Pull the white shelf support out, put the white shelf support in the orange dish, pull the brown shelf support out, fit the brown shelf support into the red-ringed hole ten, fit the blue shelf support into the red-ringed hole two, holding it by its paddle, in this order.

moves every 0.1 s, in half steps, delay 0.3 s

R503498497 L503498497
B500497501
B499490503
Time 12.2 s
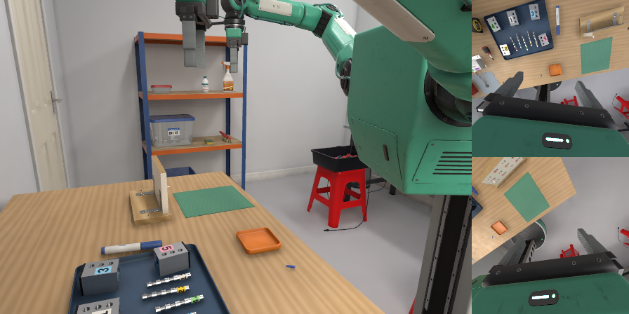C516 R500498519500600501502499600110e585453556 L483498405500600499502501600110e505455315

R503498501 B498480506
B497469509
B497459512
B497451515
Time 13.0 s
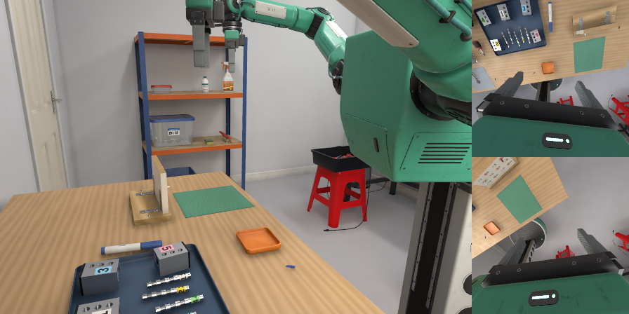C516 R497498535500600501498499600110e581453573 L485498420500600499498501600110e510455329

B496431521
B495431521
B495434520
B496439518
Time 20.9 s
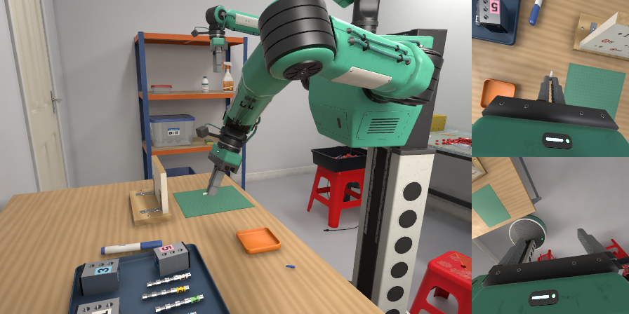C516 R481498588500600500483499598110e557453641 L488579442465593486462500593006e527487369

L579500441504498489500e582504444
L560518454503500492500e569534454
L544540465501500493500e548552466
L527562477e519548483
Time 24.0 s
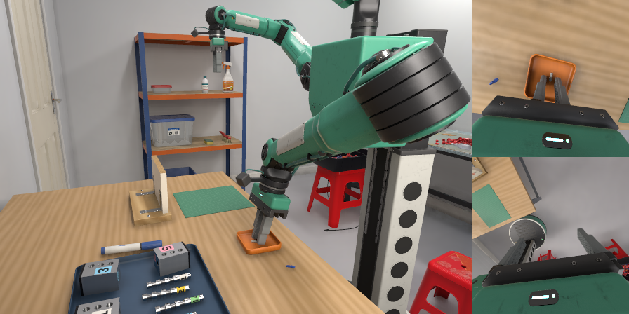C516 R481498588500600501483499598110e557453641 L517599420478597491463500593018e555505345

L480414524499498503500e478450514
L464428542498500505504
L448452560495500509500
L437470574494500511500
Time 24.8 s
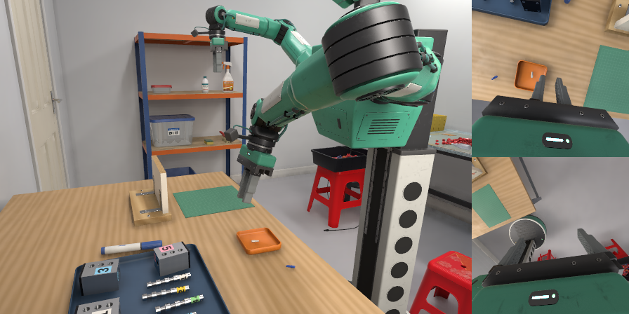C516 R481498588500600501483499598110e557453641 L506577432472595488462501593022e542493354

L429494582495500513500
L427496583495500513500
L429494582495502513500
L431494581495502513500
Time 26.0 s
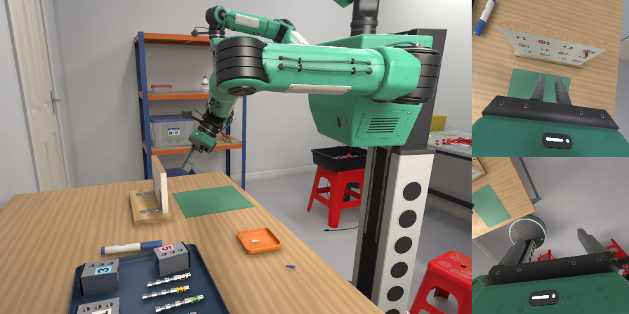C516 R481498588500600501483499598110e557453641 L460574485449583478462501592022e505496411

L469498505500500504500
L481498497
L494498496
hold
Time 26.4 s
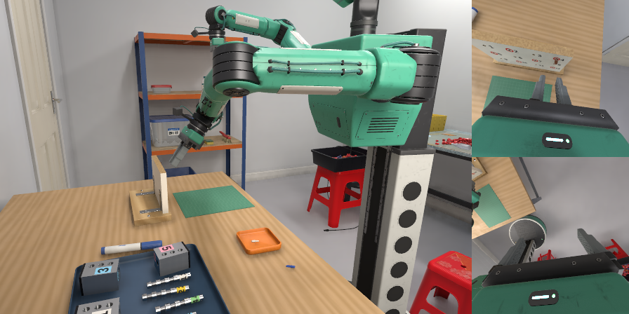C516 R481499588500600501483499598110e557453641 L449574494444580477462500592022e503497422

L501498497
hold
hold
hold
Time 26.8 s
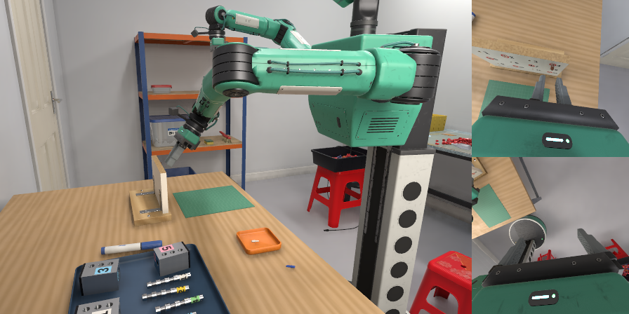C516 R481499588500600501483499598110e557453641 L446574494444579477462501593022e503498423

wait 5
L493498494500500500494
L483498490
L479498487501500502500
L482498488
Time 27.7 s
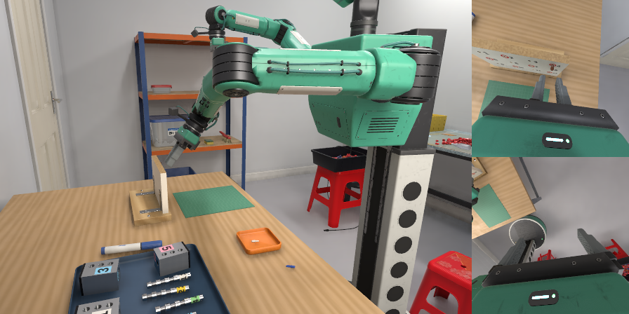C516 R481499588500600501483499598110e557453641 L446574494444579477462500593022e503498423

L490498493
L497496497
L502496499
hold
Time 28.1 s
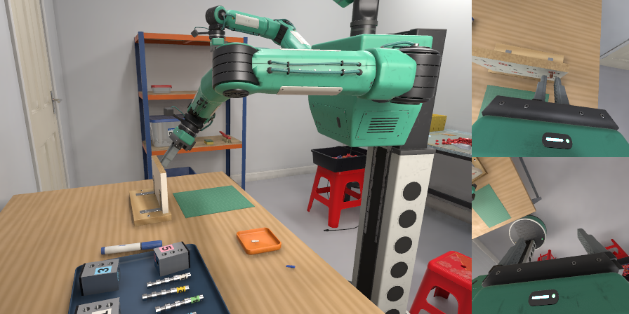C516 R481499588500600501483499598110e557453641 L442574492443579477462500593016e503498422

L504498498500500500484
hold
hold
hold
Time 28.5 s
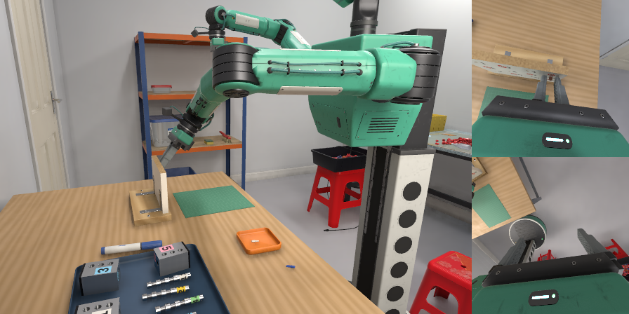C516 R481499588500600501483499598110e557453641 L441573492443579477462500593016e503498422

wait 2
L509498500
L515498504501500497500
L525498507
L530500509
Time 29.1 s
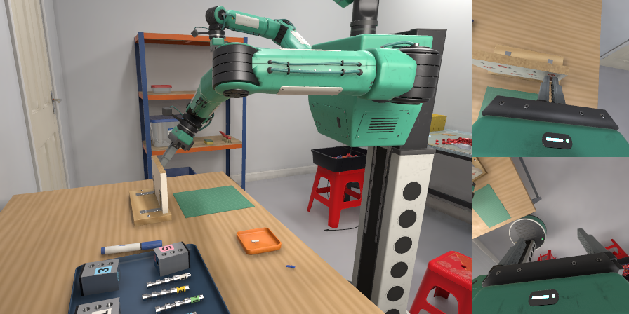C516 R481499588500600501483499598110e557453641 L441573492443579477462500593006e503498422

L532504499
L535514485
L534530459
L533544435
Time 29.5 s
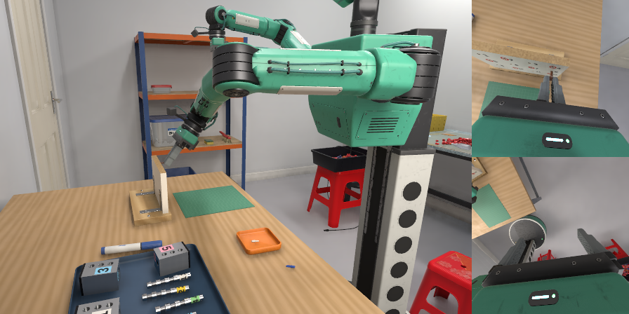C516 R481498588500600501483499598110e557453641 L446574494444580477462500593006e503498422

L532552425
L529550428
L522538442
L511526456
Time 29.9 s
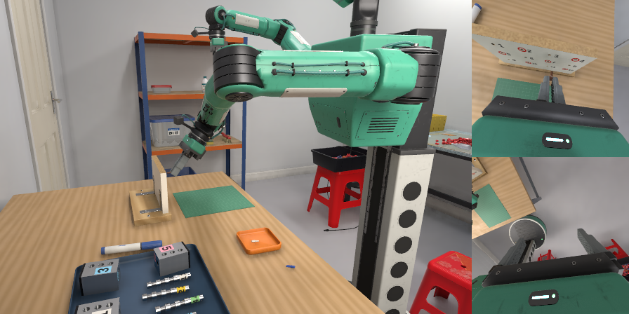C516 R481499588500600500483499598110e557453641 L452581484444580477462500593006e504499415

L498516470
L488508479
L488500488
L492498492
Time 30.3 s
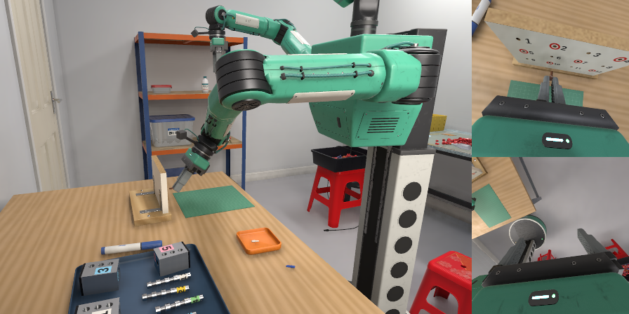C516 R481498588500600500483499598110e557453641 L456589473444580477462500593006e506503405

hold
hold
hold
hold
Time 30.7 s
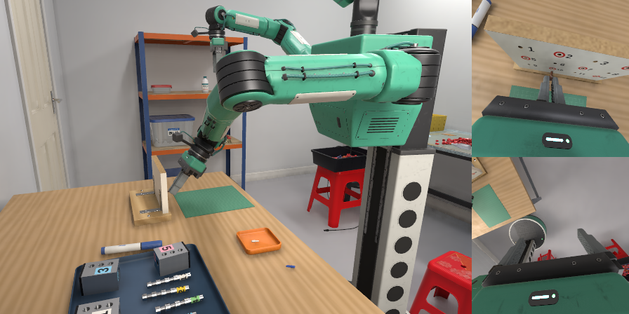C516 R481499588500600500483499598110e557453641 L453590471444580477462500593006e507503403

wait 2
L498498496
L496498495
L496498495
L494498496
L494496496
L493498494
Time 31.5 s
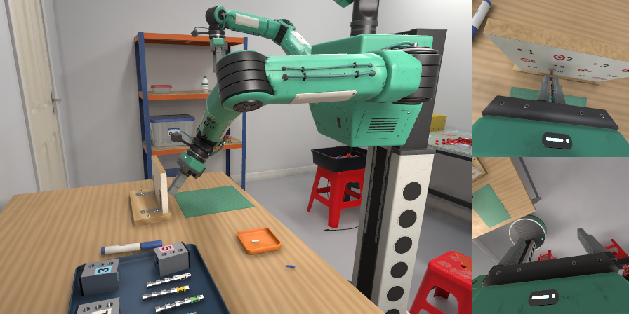C516 R481498588500600501483499598110e557453641 L453590471444580477462500593006e507503403

hold
hold
hold
hold
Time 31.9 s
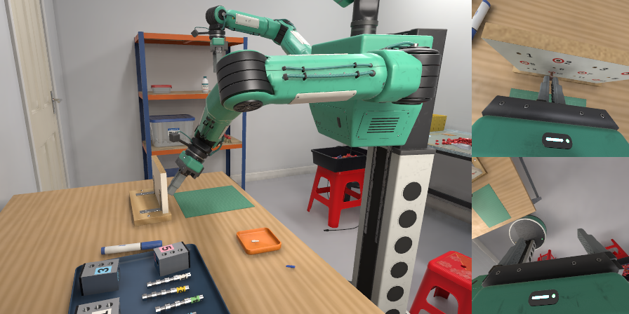C516 R481498588500600501483499598110e557453641 L452589470445580477462500593006e507503403

L496496495503502497500
L496496495504502494500
L493498494499500503500
L490500493494498511500
L490498493498500505500
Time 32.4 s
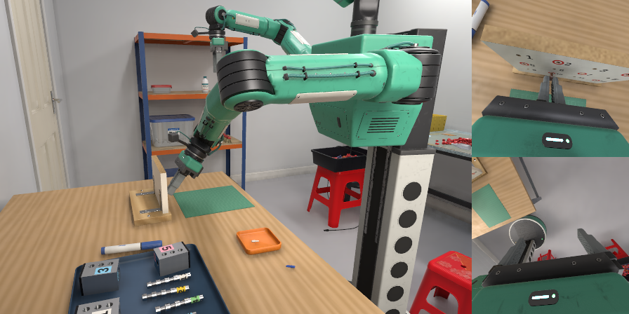C516 R481498588500600500483499598110e557453641 L451589470446582479463500593006e507503403

L493498494504500494500
L496498495503500497500
L493498494500500504500
L493498494498500505500
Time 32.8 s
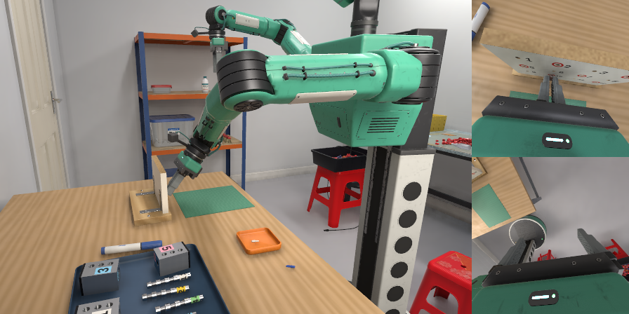C516 R481498588500600500483499598110e557453641 L450589470445580478463500593006e507503403

hold
hold
L496498495
L498498496
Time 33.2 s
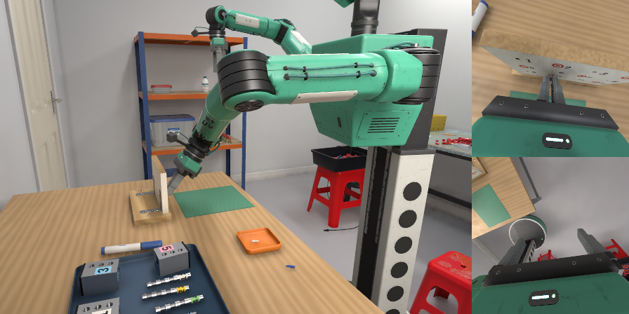C516 R481498588499600500483499598110e557453641 L450589470445581478463500593006e507503403

L501498497
L504498498
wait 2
L504498498498500501510
hold
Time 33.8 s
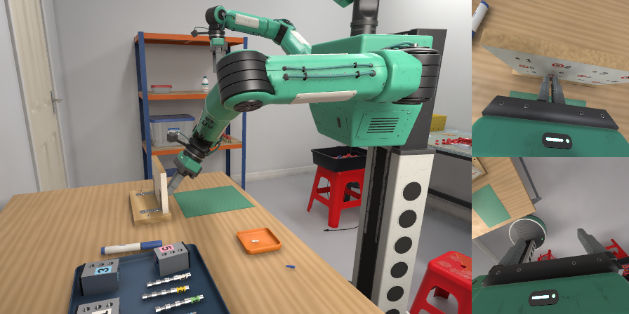C516 R481499588500600501483499598110e557453641 L450589470445580478463500593006e507503403

hold
hold
hold
hold
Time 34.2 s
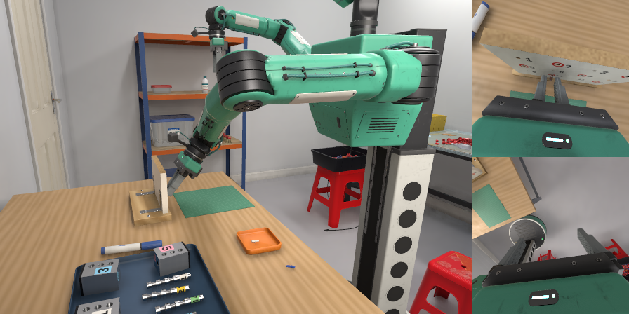C516 R481498588500600501483499598110e557453641 L451589470444580478463500593016e507503403

L515498504
L532498508502498499514
L547492501503490497500
L555484486504476494500
L563472459507456490500
L570464436510440487500
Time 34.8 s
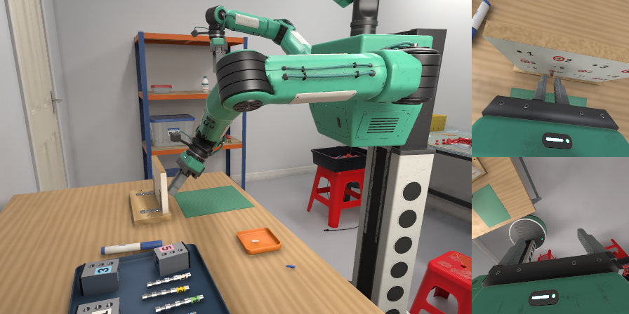C516 R481499588500600501483499598110e557453641 L453589471445580477463500593026e507503403

L574458421513430485500
L578458415515426485500
L579466412518424486500
L582474413519424489500
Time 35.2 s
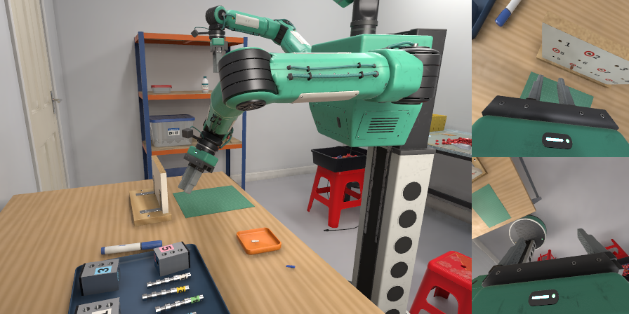C516 R481499588500600500483499598110e557453641 L466584464458585468438499579030e509502397

L582484413520424491500
L583490415519424494500e569508404
L583496415519426498500
L581498416520428500500
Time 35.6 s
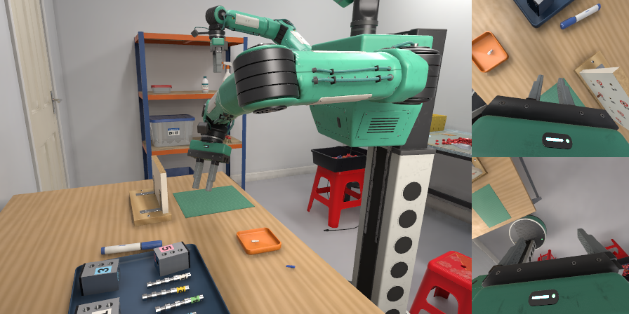C516 R481499588500600500483500598110e557453641 L481577446485592463407499536030e517502381

L579500417519430503500
L577500418518432505500
L578500420517434508500
L577502418517434508500
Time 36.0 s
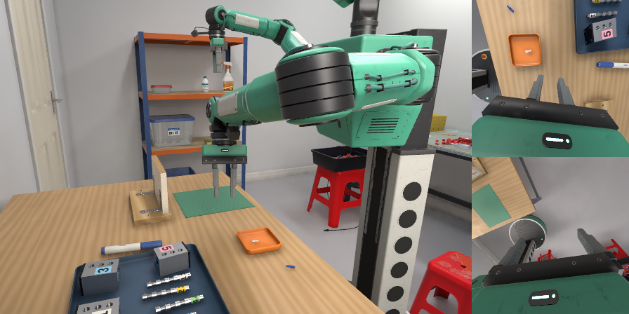C516 R481499588500600500483500598110e557453641 L498576429503597474401499484030e534504360

L574506421516436511500
L572512425512438512500
L559524437509450509500
L546540451506462508500
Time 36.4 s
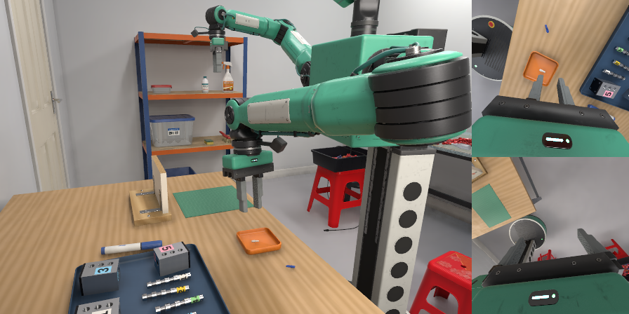C516 R481498588500600500483499598110e557453641 L514576412507599490420500439030e562506342

L529560467502474505500
L520572480502482504500
L511564491
L505546496
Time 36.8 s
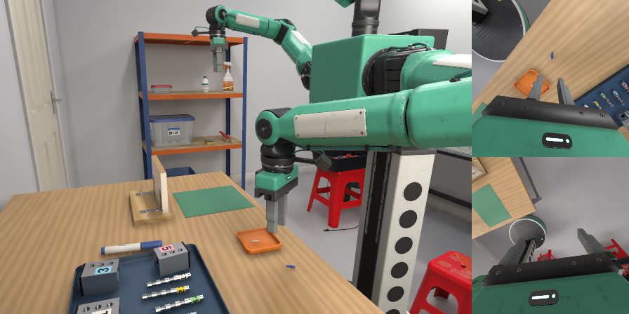C516 R481498588499600501483499598110e557453641 L526581399502600499448500415030e588506334

L502526499e489502500
L503514501
hold
hold
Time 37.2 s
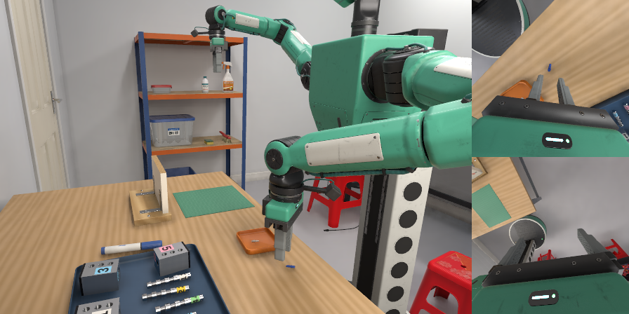C516 R481498588500600501483499598110e557453641 L529594396500600500455500411030e591509334

hold
L506508499501498502500
L510516502501498502485
L510518502
L507516501
